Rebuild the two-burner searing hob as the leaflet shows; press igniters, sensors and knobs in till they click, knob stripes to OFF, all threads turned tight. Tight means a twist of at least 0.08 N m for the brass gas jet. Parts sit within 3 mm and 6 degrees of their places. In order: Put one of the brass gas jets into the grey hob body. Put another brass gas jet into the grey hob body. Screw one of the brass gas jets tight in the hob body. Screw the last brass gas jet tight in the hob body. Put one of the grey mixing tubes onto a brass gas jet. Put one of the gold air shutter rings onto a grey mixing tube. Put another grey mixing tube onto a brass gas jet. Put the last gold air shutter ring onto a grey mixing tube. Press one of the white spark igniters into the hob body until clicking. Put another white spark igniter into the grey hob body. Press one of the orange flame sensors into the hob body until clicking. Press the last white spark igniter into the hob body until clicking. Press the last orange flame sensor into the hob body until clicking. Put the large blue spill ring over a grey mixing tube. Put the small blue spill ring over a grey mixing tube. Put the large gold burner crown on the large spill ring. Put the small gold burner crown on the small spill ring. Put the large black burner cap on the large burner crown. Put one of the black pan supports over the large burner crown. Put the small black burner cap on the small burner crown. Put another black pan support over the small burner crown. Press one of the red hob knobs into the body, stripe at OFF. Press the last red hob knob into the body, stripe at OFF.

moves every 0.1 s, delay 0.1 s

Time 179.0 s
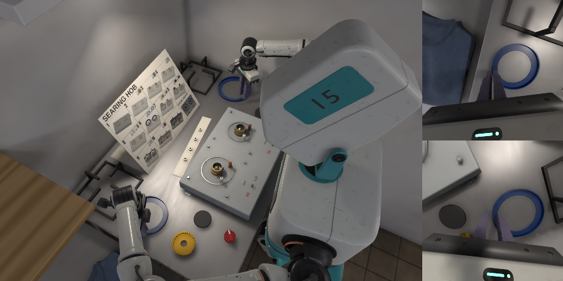C555 R534752492500600500454500589022e605671467 L439753333500600500505500600016e468663268

hold
hold
R500509499
R500517499
R500517499
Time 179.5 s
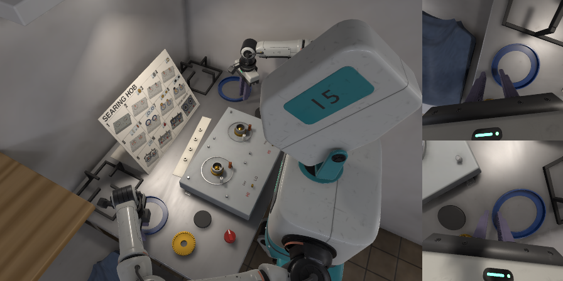C555 R535755491500600500454500589022e604671467 L439753333500600500505500600038e468663268

R500512500
hold
R500501500
R500501500500500500478
hold
hold
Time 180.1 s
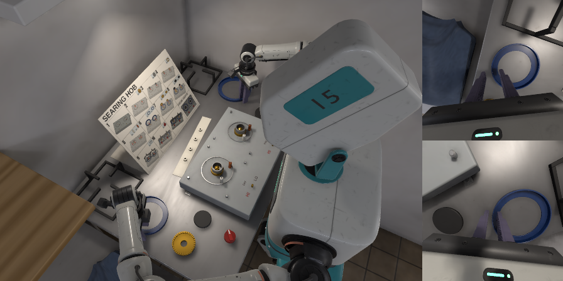C555 R534759491500600501454500589022e603672468 L439753333500600500505500600038e468663267

hold
hold
R500499500
R500496500
R500496500
hold
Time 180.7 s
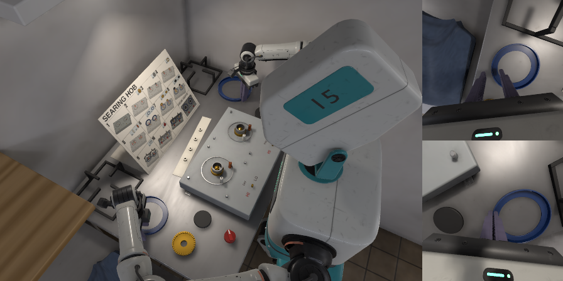C555 R534758491500600500454500589003e603672468 L439753333500600500505500600038e468663267

hold
hold
R500488500 L509498490
R500476499 L519495480
R500472496500499500500 L527492470
R499475491500497500500 L533490464
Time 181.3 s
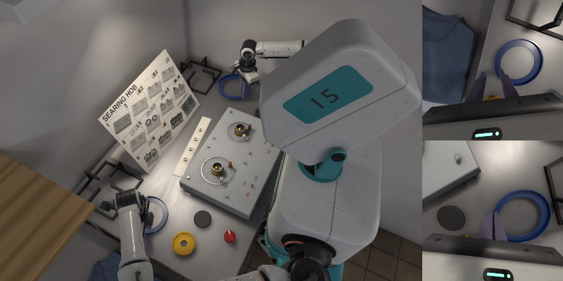C555 R534753491500600500454500589003e605671467 L443752329500600500505500600038e469661262

R498479483500493500500 L535490462
R497482474500491500500 L534492464
R495484464500490500500 L527499472e515496472
R495487457500489499500 L517505482e509500484
R494490451499489499500 L508504491
